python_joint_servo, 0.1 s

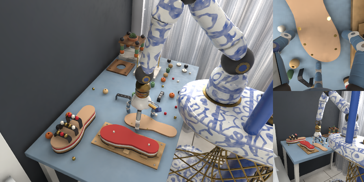R joints -26 40 2 129 -8 11 -10, 364 160 798, 1 0 -100, 70 72 1, 116, tips 0 -66 147, 57 32 146, -57 33 147. Torso joints 564. Base. Camera 145 742 1490, 29 -70 -65, -90 -43 6
arm.servo_j([-0.451, 0.693, 0.040, 2.253, -0.146, 0.191, -0.177])
arm.gripper.move(0.116)
arm.move_thumb(0.000, -0.066, 0.147)
arm.move_index(0.057, 0.032, 0.146)
arm.move_middle(-0.057, 0.033, 0.147)
torso.move(0.564)
base.move(0.000, 0.000, 0.000)

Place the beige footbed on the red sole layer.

arm.servo_j([-0.454, 0.718, 0.036, 2.244, -0.148, 0.174, -0.175])
arm.move_index(0.057, 0.033, 0.146)
arm.move_middle(-0.056, 0.032, 0.147)
